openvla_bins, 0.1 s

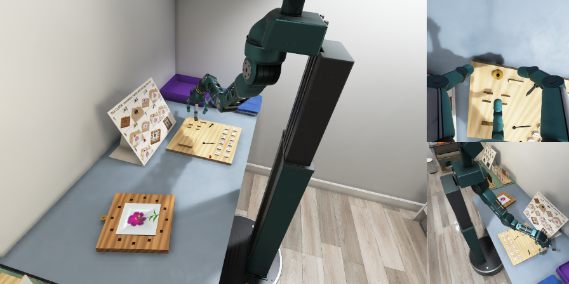R -102 -173 1536, -9 79 60, 84 38 -38, 88, tips 0 -58 153, 43 25 153, -43 25 153. Base. Camera 857, 9 -80 -60

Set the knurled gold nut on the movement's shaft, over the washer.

128 129 129 127 135 134 119 128 130 129 126 127 125 130 127 125 128 128 128
